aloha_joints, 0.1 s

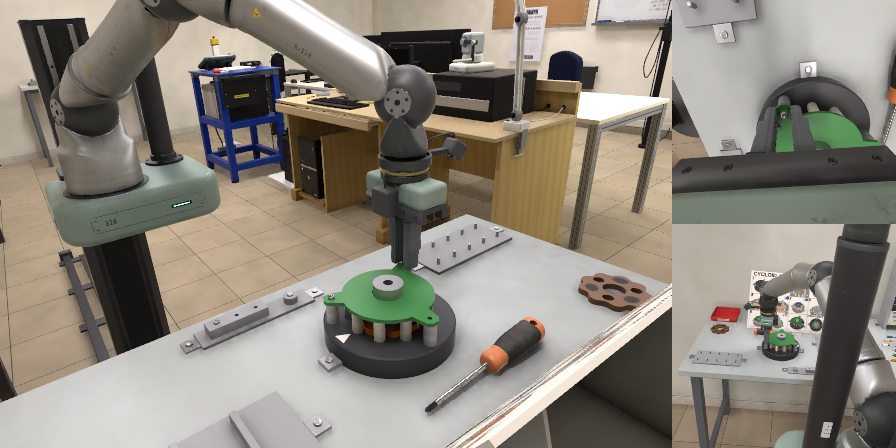R joints -18 56 14 67 -13 59 -57, 636 281 80, 0 0 -100, 100 -1 0, 15. Torso joints 571. Base. Camera 1055 -118 389, -76 51 -40, 58 81 -6
[-0.314, 0.971, 0.237, 1.164, -0.225, 1.031, -0.990, 0.14, 0.571, 0.000, 0.000, 0.000]

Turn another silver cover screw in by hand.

[-0.276, 0.980, 0.308, 1.163, -0.294, 1.041, -1.282, 0.14, 0.571, 0.000, 0.000, 0.000]
